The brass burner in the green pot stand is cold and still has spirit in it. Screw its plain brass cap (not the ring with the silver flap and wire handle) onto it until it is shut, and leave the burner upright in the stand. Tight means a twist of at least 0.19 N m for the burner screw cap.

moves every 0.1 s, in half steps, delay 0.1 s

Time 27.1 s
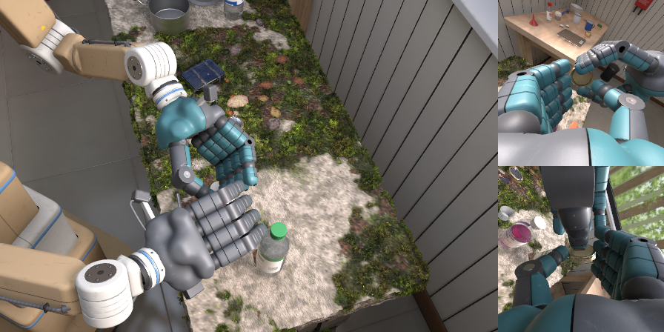C559 R506698344568535565551415491046t500463680i543534684m514534684r486534684l457534684e380689321 L502696354553537424432465436038t500534680i543470684m514470684r486470684l457470684e402703446

L501498494
hold
R496496498500500500500
hold
hold
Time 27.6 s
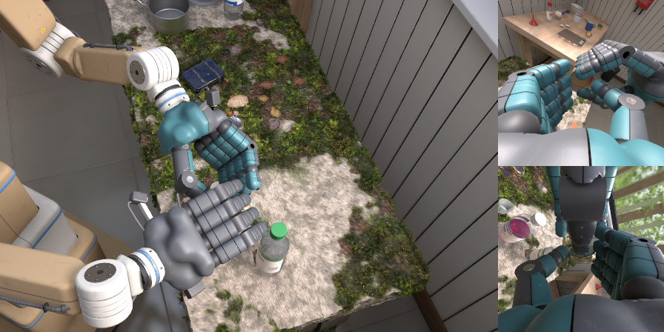C559 R506698344568535565550414494046t500463680i543534684m514534684r486534684l457534684e380689321 L503696354553537424432465435038t500534680i543470684m514470684r486470684l457470684e402703445

L496498498
L500500496
L501500492
L503500488
L502500490
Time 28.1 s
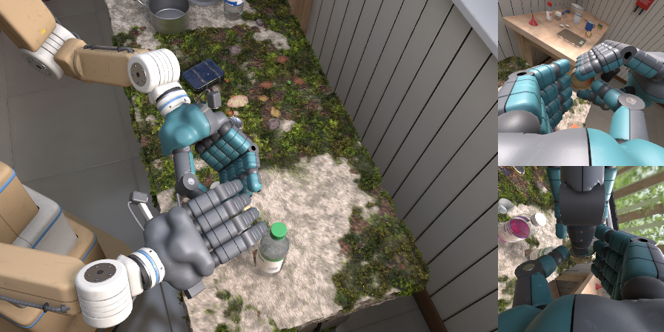C559 R506698344568535565550414494046t500463680i543534684m514534684r486534684l457534684e380689321 L504696353554537424432465435038t500534680i543470684m514470684r486470684l457470684e402703444

L501500492
L501498494
L501498494
L501500494
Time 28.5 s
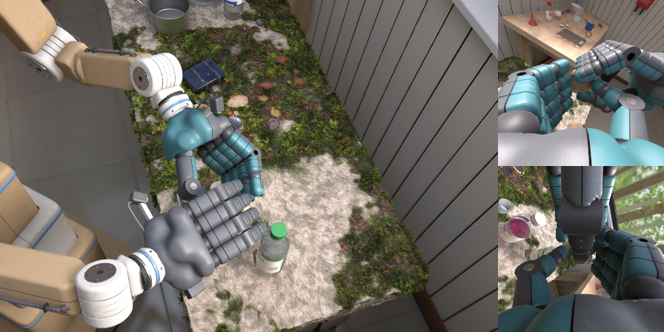C559 R506698344568535565550414493046t500463680i543534684m514534684r486534684l457534684e380689321 L505697351554537424432465435038t500534680i543470684m514470684r486470684l457470684e403703442

L501500492
L501500492
R496496500 L496496500t500499500
L495496502
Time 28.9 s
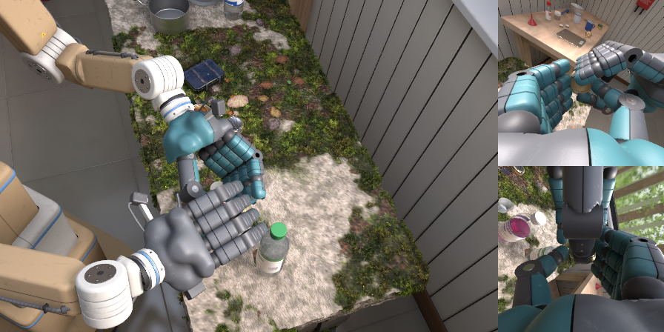C559 R506699343568535565550414493045t500463680i543534684m514534684r486534684l457534684e380689321 L505697350553537424432465435038t500534680i543470684m514470684r486470684l457470684e403703441

hold
hold
R496496498
hold
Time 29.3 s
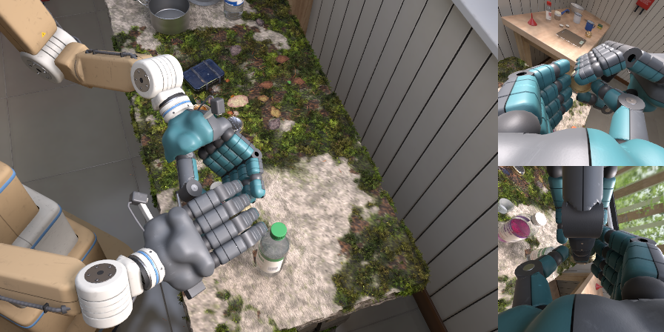C559 R506699343568535565550414493045t500463680i543534684m514534684r486534684l457534684e380689321 L505697350553537424432465435038t500534680i543470684m514470684r486470684l457470684e403703441

hold
L496496500m500499500
L494496504
hold
hold
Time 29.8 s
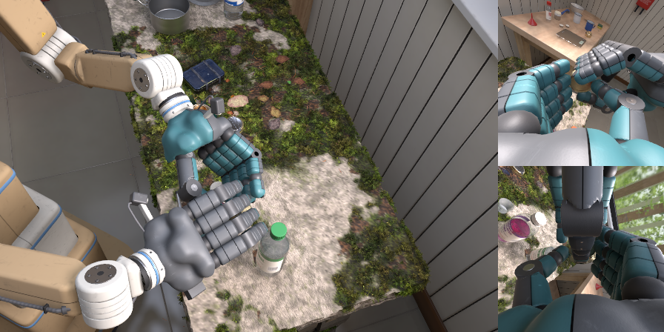C559 R506699343568534565550414493045t500463680i543534684m514534684r486534684l457534684e380689321 L505697351554537424432465435038t500533680i543470684m514470684r486470684l457470684e403703442

L496494498t500498500i500502500m500502500r500502500l500502500
Lt500495500i500505500m500505500r500505500l500505500
Li500505500m500505500r500505500l500505500
Lt500495500i500505500m500505500r500505500l500505500
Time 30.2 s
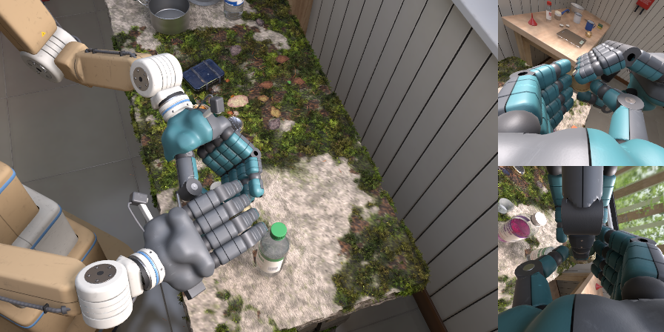C559 R506699343568534565550414493045t500463680i543534684m514534684r486534684l457534684e380689321 L505697351554537424432465435032t500531680i543473684m514473684r486473684l457473684e403703442

Lt500495500i500505500m500505500r500505500l500505500
Lt500495500i500505500m500505500r500505500l500505500
Lt500501500i500505500m500505500r500505500l500505500
Li500506500m500500499r500506500l500506500
Li500506499m500500499r500506499l500506499
Li500506499r500506499l500506499
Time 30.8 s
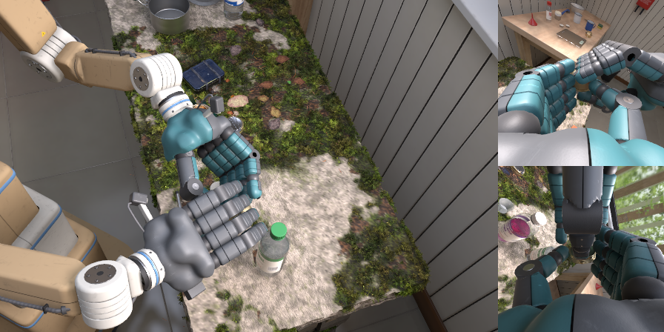C559 R506699343568535565550414493045t500463680i543534684m514534684r486534684l457534684e380689321 L505697351554537424432466435025t500530681i543479684m514479684r486479684l457479684e403703442

Li500506499r500506499l500506499
hold
Li500506500r500506500l500506500
hold
Li500506499r500506499l500506499
Li500507499m500497499r500507499l500507499
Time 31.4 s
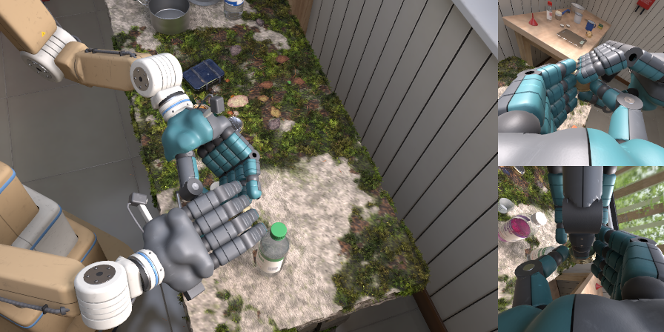C559 R505699343568535565550414493045t500463680i543534684m514534684r486534684l457534684e380689320 L505697351554537424432466435025t500532681i543481685m514481685r486481685l457481685e403703442

hold
Li500507499r500507499l500507499
Li500508499r500508499l500508499
Lt500498500
hold
Li500508499r500508499l500508499
Lt500498499i500508499r500508499l500508499
hold
Li500509498r500509498l500509498
hold
Lt500498499
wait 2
Lt500499500i500504499m500498499r500504499l500504499
Lt500495499i500505498m500505498r500505498l500505498
Lt500492498i500506498m500506498r500506498l500506498
Lt500489497i500507497m500507497r500507497l500507497
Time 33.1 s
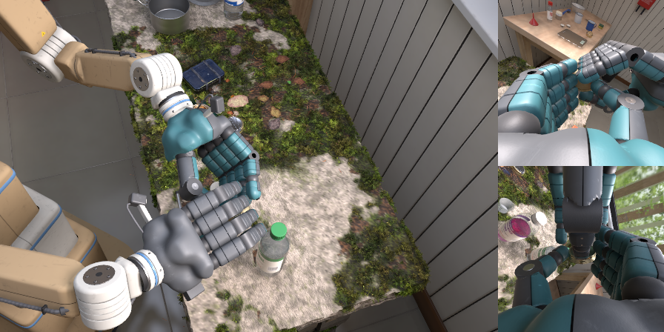C559 R505699343568535564550414493045t500463680i543534684m514534684r486534684l457534684e380689320 L505697351554537424432466435024t500533681i543483685m514483685r486483685l457483685e403703442

hold
hold
Rt500509499m500494499r500494499
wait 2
Lt500490497i500506498m500506498r500506498l500506498
Lt500493498i500501498m500501498r500501498l500501498
Lt500496499i500493499m500493499r500493499l500493499
Lt500498500i500490499m500491499r500490499l500490499
Lm500491500
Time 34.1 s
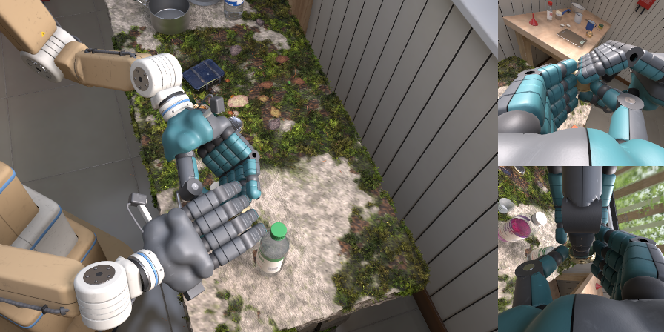C559 R505699343568535565550414493045t500462680i543533684m514533684r486533684l457533684e380689320 L505697351554537424432466435024t500531680i543481684m514481684r486481684l457481684e403703442

hold
L498498499m500498500
L500498500
L499498502
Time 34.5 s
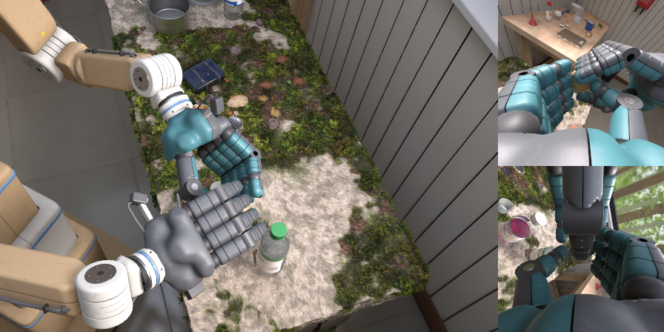C559 R506699343568535565550414493045t500462681i543533684m514533684r486533684l457533684e380689321 L505697351554537424432465435032t500530680i543473684m514473684r486473684l457473684e403703442

hold
hold
Lt500498500i500502500m500502500r500502500l500502500
Lt500495500i500505500m500505500r500505500l500505500
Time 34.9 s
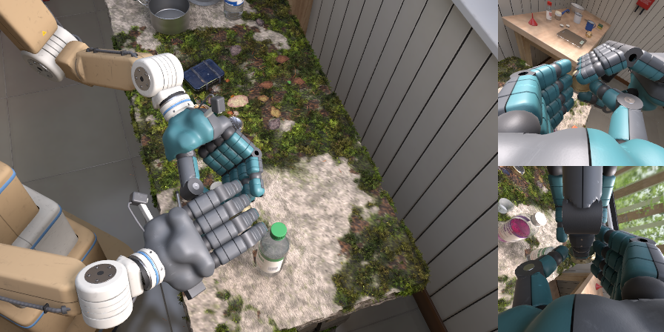C559 R506699343568535565550414493045t500462681i543533684m514533684r486533684l457533684e380689321 L505697351554537424432465435032t500531680i543473683m514473683r486473683l457473683e403703442

Lt500499500
Li500505500m500505500r500505500l500505500
Lt500501500i500505500m500505500r500505500l500505500
Li500505500m500505500r500505500l500505500
Li500505500m500499500r500505500l500505500
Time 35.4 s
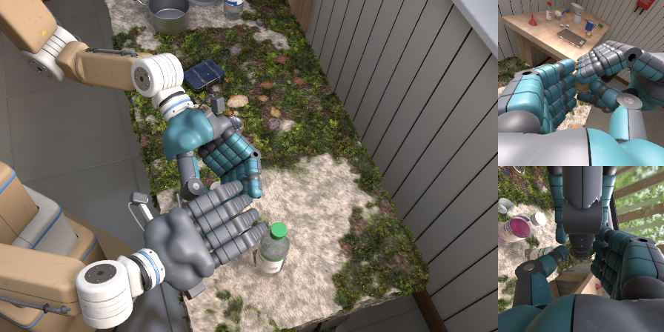C559 R506699343568535565550414493045t500462681i543533684m514533684r486533684l457533684e380689321 L505697351554537424432465435025t500530681i543479683m514479683r486479683l457479683e403703442

Li500505500m500499500r500505500l500505500
Li500506500r500506500l500506500
L497496497
Li500507499r500507499l500507499
Li500507499r500507499l500507499
Li500507499r500507499l500507499
Li500507499r500507499l500507499
Li500508499r500508499l500508499
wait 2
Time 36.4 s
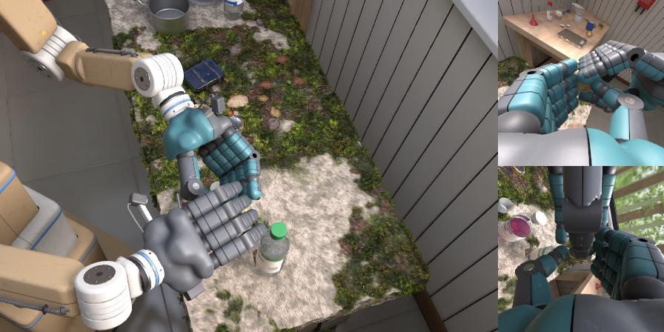C559 R505699343568535564550414493045t500462681i543533684m514533684r486533684l457533684e380689320 L505698351554537424432466435024t500533681i543483685m514483685r486484685l457484685e403703442

Li500508499r500508499l500508499
hold
Li500509498r500509498l500509498
Li500504498m500505498r500504498l500504498
Lt500493498i500506498m500506498r500506498l500506498
Lt500489497i500507497m500507497r500507497l500507497
Lt500488496
hold
hold
Lm500508497
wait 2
L496496500
L497496503
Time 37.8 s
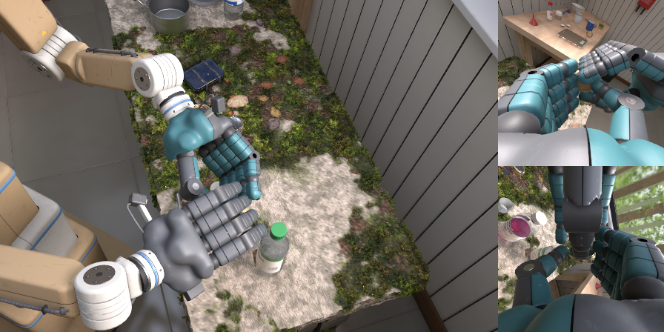C559 R505699343568535564550414493045t500462681i543533684m514533684r486533684l457533684e380689320 L505698352554537424432466435024t500534681i543484685m514484685r486484685l457484685e403703443

L496494505
L496494505
hold
L495496502
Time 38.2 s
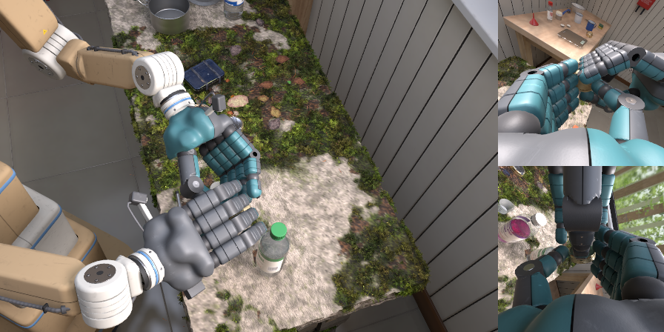C559 R505698344568534565550414493045t500462681i543533684m514533684r486533684l457533684e380689321 L505698353554537424432465435024t500534681i543484685m514484685r486484685l457484685e404703444

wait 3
L496496498
L497496497
L497496497
hold
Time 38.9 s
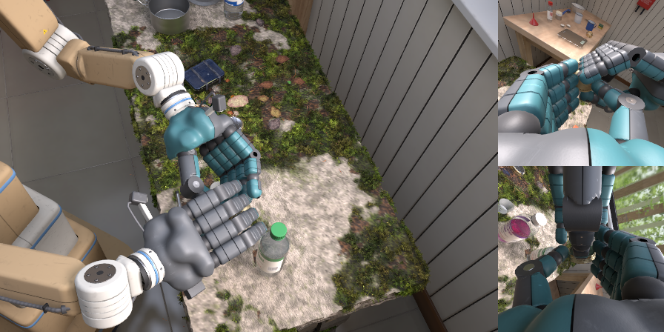C559 R506699343568534565550414493045t500462681i543533684m514533684r486533684l457533684e380689321 L506698352554537424432465435024t500534681i543484684m514484685r486484684l457484684e404703443

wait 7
Rt500505499i500498499m500498499r500498499l500498499
Rt500499500i500499500m500499500r500499500l500499500
Ri500501500m500501500r500501500l500501500
Rt500498500i500502500m500502500r500502500l500502500
Rt500498500i500503500m500503500r500503500l500503500
Rt500497500i500503500m500503500r500503500l500503500
Rt500493500i500507500m500508500r500508500l500507500
Rt500495500m500508500r500508500
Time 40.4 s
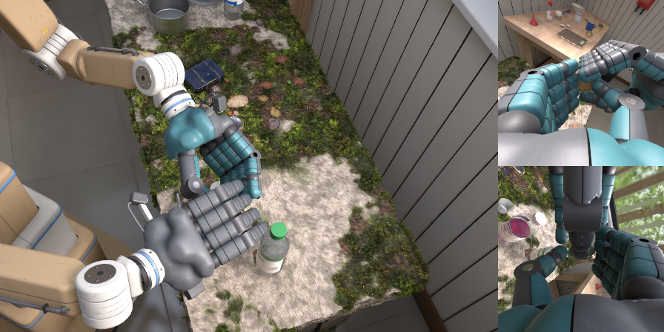C559 R506699343568535565550414493051t500459681i543536684m514536684r486536684l457536684e380689321 L506698352554537424432465435024t500534681i543484684m514484684r486484684l457484684e404703443

Rm500508500r500505500
Rr500501500
R491494496t500495500i500504500m500505500r500504500l500504500
R482488485t500490500i500508500m500509500r500508500l500508500
